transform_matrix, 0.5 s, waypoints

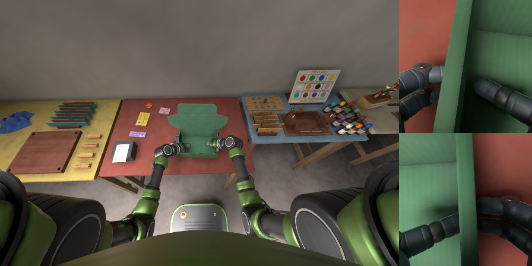R 544 -114 22, 46 0 -89, -2 -100 -1, 9, tips 0 -7 124, 12 19 132, -12 19 131. L 551 115 13, 62 3 -78, 1 -100 -4, 18, tips 0 18 129, 12 -18 131, -12 -18 131. Base. Camera 100 -2 881, 52 -1 -85, -2 -100 0
right matrix: 0.888 -0.017 0.460 0.544 -0.017 -1.000 -0.003 -0.114 0.460 -0.005 -0.888 0.022; gripper: 0.009; thumb: 0.000 -0.007 0.124; index: 0.012 0.019 0.132; middle: -0.012 0.019 0.131
left matrix: 0.785 0.008 0.620 0.551 -0.015 -0.999 0.033 0.115 0.619 -0.035 -0.784 0.013; gripper: 0.018; thumb: 0.000 0.018 0.129; index: 0.012 -0.018 0.131; middle: -0.012 -0.018 0.131
base: 0.000 0.000 0.000

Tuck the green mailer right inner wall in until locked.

right matrix: 0.867 -0.052 0.495 0.545 -0.014 -0.997 -0.079 -0.124 0.497 0.062 -0.865 0.020; gripper: 0.013; thumb: 0.000 -0.015 0.129; index: 0.012 0.019 0.131; middle: -0.012 0.011 0.130
left matrix: 0.778 -0.002 0.628 0.550 -0.019 -1.000 0.021 0.114 0.628 -0.028 -0.778 0.010; gripper: 0.017; index: 0.012 -0.016 0.130; middle: -0.012 -0.017 0.130
base: 0.000 0.000 0.001
